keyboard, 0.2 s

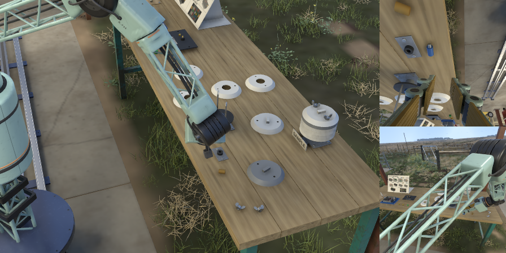R 32 1101 1295, -10 70 71, -99 -6 -8, 34. Base. Camera 1201, 0 63 77, 100 -1 0

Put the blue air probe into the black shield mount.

> d19 f22 s7 i5 q3 l1
